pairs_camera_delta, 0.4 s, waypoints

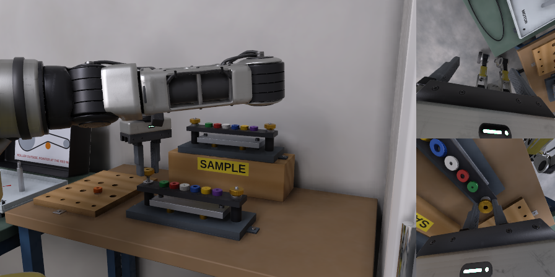R -143 73 895, 0 98 21, -77 14 -62, 29. L -671 -62 796, 0 98 21, 94 -8 35, 110. Base. Camera 347, 0 -98 -21

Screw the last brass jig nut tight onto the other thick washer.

R: position x=+0 y=+11 z=+2 grip=-29 | L: position x=+0 y=+0 z=+0 | base forward=+0 left=+0 turn_left=+0.0
